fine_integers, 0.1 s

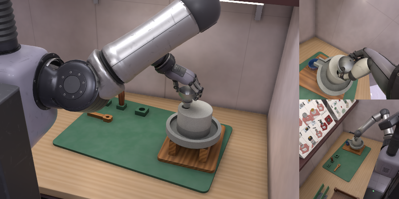R 443 -319 236, 35 -8 -93, -14 -99 4, 52, tips 12 10 105, 18 76 107, 3 74 106, -11 72 102. Base. Camera -488 -460 764, 82 23 -52, 28 -96 2
44292,-31918,23596,30220,-1948,5574,5249,1212,993,10473,1762,7648,10746,315,7357,10562,-1052,7234,10235,0,0,0

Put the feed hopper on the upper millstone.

44418,-31838,22863,30115,-1908,5583,3794,1115,2204,10367,1764,7576,10738,376,6269,10377,-1059,7287,10234,-7,0,0
